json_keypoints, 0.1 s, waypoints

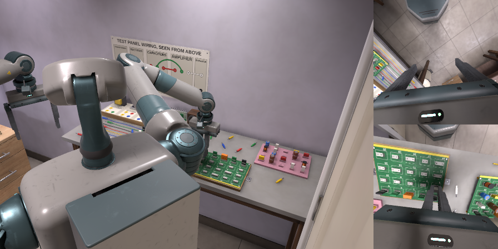R 351 -563 53, 0 0 -100, 89 45 0, 13. L 623 28 254, 0 0 -100, 0 100 0, 128. Base. Camera -440 150 837, 68 -53 -51, -61 -80 2
{"right": {"points": [350.7, -562.3, 172.6, 336.3, -570.0, 52.6, 365.4, -555.2, 52.6]}, "left": {"points": [623.7, 28.1, 373.8, 623.4, 102.3, 253.9, 623.4, -45.7, 253.7]}, "base": [0.0, 0.0, 0.000]}

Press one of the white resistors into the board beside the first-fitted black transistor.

{"right": {"points": [351.7, -560.9, 156.8, 342.5, -565.3, 36.9, 360.4, -556.5, 36.8]}, "left": {"points": [624.0, 27.8, 373.6, 623.9, 101.9, 253.7, 623.8, -46.1, 253.5]}, "base": [0.1, -0.3, 0.000]}
